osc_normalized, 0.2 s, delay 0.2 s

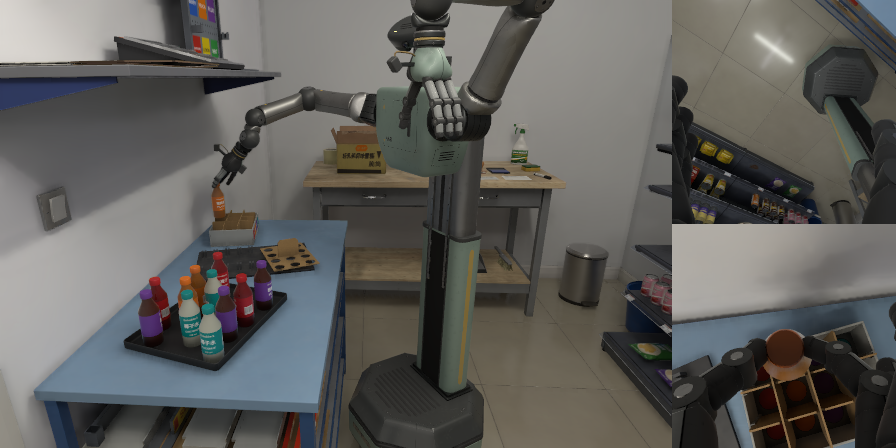R 627 -548 240, 53 -37 -76, -56 -83 1, 20, tips 0 -19 144, 23 79 145, 0 19 146, -23 78 145. L 386 455 542, 0 0 -100, 0 -100 0, 126, tips 0 76 145, 23 -74 147, 0 -74 147, -23 -74 147. Base. Camera 948 1180 636, -42 -85 -32, -90 45 -1

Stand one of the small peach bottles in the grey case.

[0.003, 0.019, -0.062, 0.000, 0.000, 0.000, 0.91, 0.000, 0.000, 0.000, 0.000, 0.000, 0.000, 0.000, 0.000, 0.000, 0.000, 0.000, 0.000, 0.000, 0.000, 0.000, 0.000, 0.000, 0.000, -1.00, 0.000, 0.000, 0.000, 0.000, 0.000, 0.000, 0.000, 0.000, 0.000, 0.000, 0.000, 0.000, 0.000, 0.000, 0.000]
